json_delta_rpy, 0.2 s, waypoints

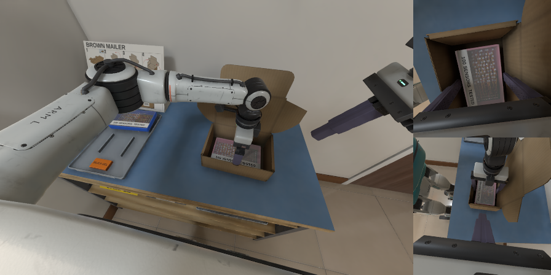R 434 -218 213, 5 43 -90, 100 -7 2, 0. L 463 -36 31, 2 0 -100, 100 -6 2, 126. Base. Head 12 50. Camera 145 16 479, 63 13 -77, 21 -98 0

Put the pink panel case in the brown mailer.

{"right": {"position": {"x": 0.0, "y": 0.0, "z": 0.1}}, "left": {"position": {"x": 0.1, "y": 0.0, "z": -0.8}, "rotation": {"roll": 0.0, "pitch": -0.1, "yaw": 0.0}, "grip": 1.00}}
